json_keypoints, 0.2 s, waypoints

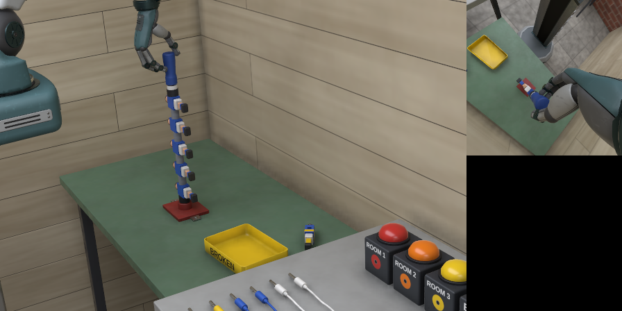R 535 261 1122, 60 1 -80, -80 -2 -60, 37, tips 15 20 125, 21 71 126, 4 71 126. Base. Camera -279 -1469 1600, 46 81 -37, 85 -52 -8
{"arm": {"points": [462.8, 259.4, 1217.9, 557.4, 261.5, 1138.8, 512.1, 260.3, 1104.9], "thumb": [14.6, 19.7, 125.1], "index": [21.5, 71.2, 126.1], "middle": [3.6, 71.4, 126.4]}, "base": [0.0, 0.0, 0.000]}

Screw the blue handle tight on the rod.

{"arm": {"points": [491.8, 320.5, 1217.4, 546.1, 250.9, 1133.6, 526.5, 276.2, 1109.4], "thumb": [16.6, 37.1, 120.4], "index": [20.5, 62.5, 123.2], "middle": [4.2, 66.1, 123.7]}, "base": [0.0, 0.0, -0.001]}
